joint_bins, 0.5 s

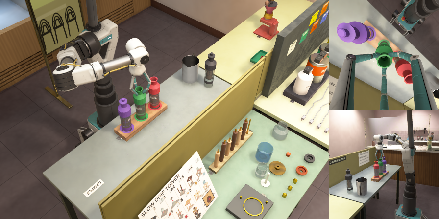R joints 124 39 -100 111 -67 90 151, 427 -76 232, 0 0 -100, -16 99 0, 28, tips 0 -20 198, 18 10 199, -18 10 198. Torso joints 265. Base. Camera 1442 -987 1546, -46 50 -73, 75 67 -1

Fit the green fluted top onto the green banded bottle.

124 128 126 130 124 125 129 20 128 128 128 127 129 128 128 128 128 128 128 128 128
